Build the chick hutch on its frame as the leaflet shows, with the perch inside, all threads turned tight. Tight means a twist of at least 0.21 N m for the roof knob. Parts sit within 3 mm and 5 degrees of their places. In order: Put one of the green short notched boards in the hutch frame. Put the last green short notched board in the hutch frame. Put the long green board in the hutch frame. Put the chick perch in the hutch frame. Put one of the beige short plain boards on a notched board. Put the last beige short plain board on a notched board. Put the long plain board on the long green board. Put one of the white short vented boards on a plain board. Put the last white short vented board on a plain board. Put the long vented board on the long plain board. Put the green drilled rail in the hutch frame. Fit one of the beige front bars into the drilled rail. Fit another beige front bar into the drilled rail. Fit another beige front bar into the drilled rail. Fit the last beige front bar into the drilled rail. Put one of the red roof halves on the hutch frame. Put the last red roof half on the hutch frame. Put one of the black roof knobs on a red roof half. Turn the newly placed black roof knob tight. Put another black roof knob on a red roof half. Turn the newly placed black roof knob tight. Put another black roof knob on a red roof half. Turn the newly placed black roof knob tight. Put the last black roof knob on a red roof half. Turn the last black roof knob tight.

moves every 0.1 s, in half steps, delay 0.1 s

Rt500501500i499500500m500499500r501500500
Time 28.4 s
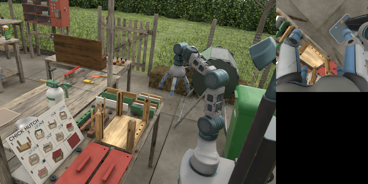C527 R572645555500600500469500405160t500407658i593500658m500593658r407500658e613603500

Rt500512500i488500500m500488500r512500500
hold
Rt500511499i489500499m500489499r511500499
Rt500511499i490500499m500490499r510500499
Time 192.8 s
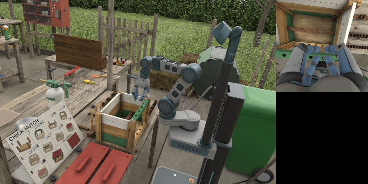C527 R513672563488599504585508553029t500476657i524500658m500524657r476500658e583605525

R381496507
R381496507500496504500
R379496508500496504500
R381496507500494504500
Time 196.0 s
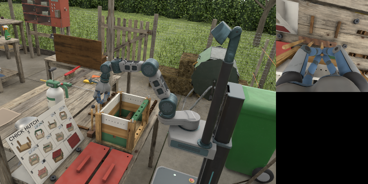C527 R449688568484599502580511559008t500487656i513500656m500514656r486500656e528611548

R500478500r535500474
R500464500m500466475
R498452501
R498454501
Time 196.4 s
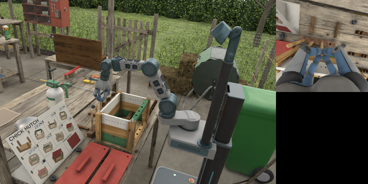C527 R449682568485599502580511559007t500487656i513500656m500513656r487500656e529611548

R500466500
R500480500
hold
hold
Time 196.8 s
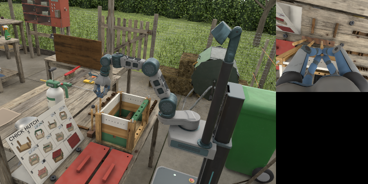C527 R449675568484599502580511559007t500487656i513500656m500513656r487500656e529610549

hold
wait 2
R504478500
R508452499
R514422496
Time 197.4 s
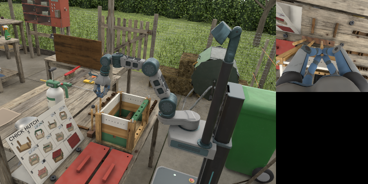C527 R449674568485599502580511559007t500487656i513500656m500513656r487500656e529610549

R515400495500498500500
R518388496502498505500e518490545
R523386498503498512500
R532388494504498514500
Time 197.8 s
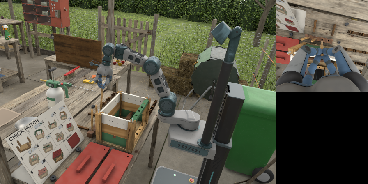C527 R452654567482598503579512560007t500487656i513500656m500513656r487500656e532609553

R540392487503496512500
R557408481
R581428479500498500500
R601456477499498494500
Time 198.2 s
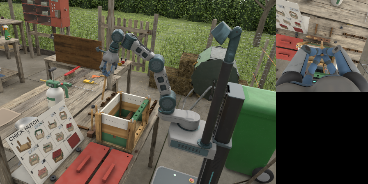C527 R461631565474596505577517562007t500487656i513500656m500513656r487500656e539605555

R610482473498496490500e586480492
R614496471497496488500e594486495
R615500473498498490500e597492492
R616504470e604500489
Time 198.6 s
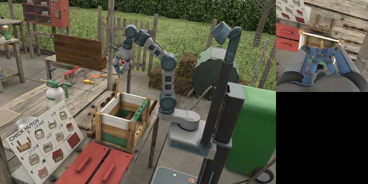C527 R484625559479598504576514563007t500487656i513500656m500513656r487500656e558601552

R615508468501498497500e607512490
R614510471
R605512475498498495500
R581516479497498488500
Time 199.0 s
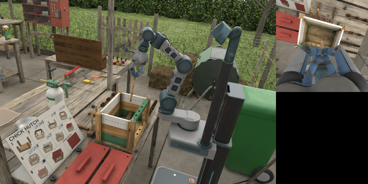C527 R509626553480598504576513564007t500487656i513500656m500513656r487500656e581603550

R553518485496498486500
R525512491
hold
hold
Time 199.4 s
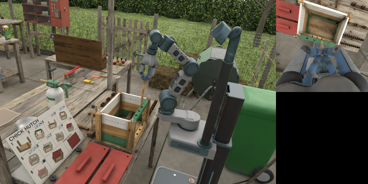C527 R522629550486599502576510565007t500487656i513500656m500513656r487500656e590606550

R498500501499500498500
hold
hold
hold
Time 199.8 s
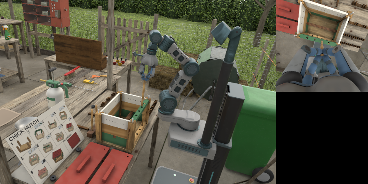C527 R522629550487599501576509565007t500487656i513500656m500513656r487500656e589606550

R499502498502500499500
R500506496t500521487
R500510496
R502510499
R502510499
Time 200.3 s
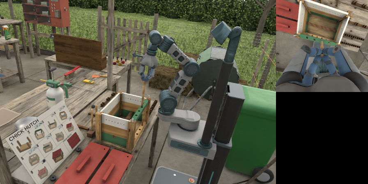C527 R522630549487599502576508565007t500487656i513500656m500513656r487500656e590606550

R500512500
R500512500
R500508500
hold
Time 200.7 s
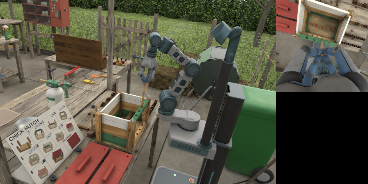C527 R522633549487599502576508565007t500487656i513500656m500513656r487500656e591607549

hold
R500520500
R501542502
R501560502
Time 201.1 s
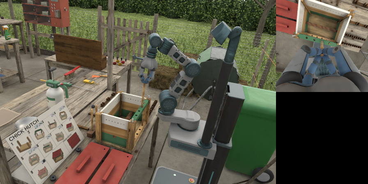C527 R522635549487599502576508565007t500487656i513500656m500513656r487500656e592607549

R500572500e525514498
R500578500e525514491
R499578503500500500500e519512470
R500566500e509510446
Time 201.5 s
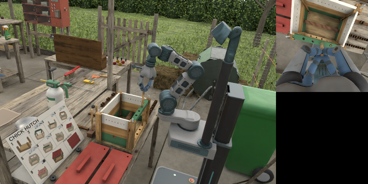C527 R522650549488599502576508565007t500487656i513500656m500513656r487500656e598610548

R501554497e498508416
R499548498e488506389
R497556499e482500385
R500568500e489496415
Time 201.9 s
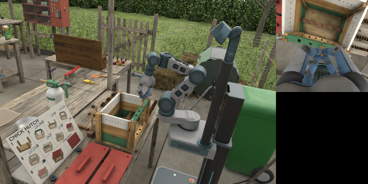C527 R522663549488599502576508565007t500487656i513500656m500513656r487500656e597612530

R505560502e499498459
R504544505
R501532502
R500522500
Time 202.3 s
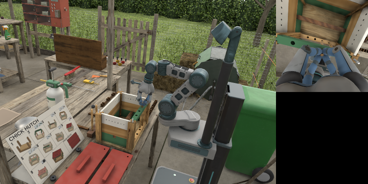C527 R522676549488599502576508565007t500487656i513500656m500513656r487500656e596611519

R500512500
R501504502
hold
Rt500520488i464500472r535500473
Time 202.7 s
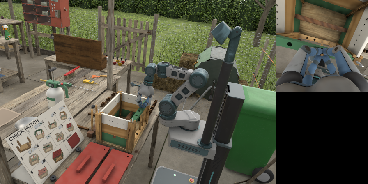C527 R522679549488599502576508565007t500487656i513500656m500513656r487500656e596611519

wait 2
Rt500514492i475500483m500476485r525500484
Rt500503498i494500497m500494497r506500497
Rt500498500i502500500m500502500r498500500
Rt500497500i503500500m500503500r496500500
Rt500494500i507500500m500506500r493500500
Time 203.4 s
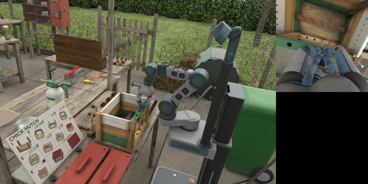C527 R522679549488599502576508565010t500485656i515500657m500515656r485500657e596611519

Rt500492501i509500500m500508501r491500501
Rm500510501r492500501
Ri504500500m500509501r496500501
Rm500508501
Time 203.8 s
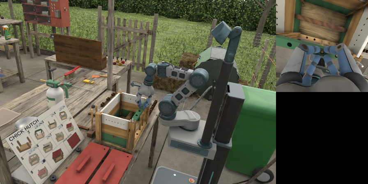C527 R522679549488599502576508565026t500477657i524500657m500522656r476500657e596611519

R500498500
R500494500i500500501m500504502
R500488500m500500501
R500486500m500497500
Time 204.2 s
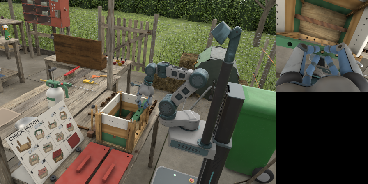C527 R522678549488599502576508565033t500476657i524500657m500529658r476500657e596611519

Rm500496500
Rm500497500
hold
hold
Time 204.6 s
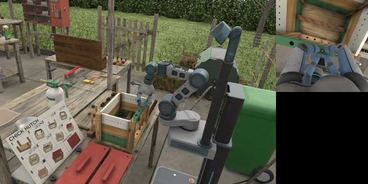C527 R522677549488599502576508565029t500476657i524500658m500525658r476500658e596611519

R485484500
R464470503
R430476505
R399490505
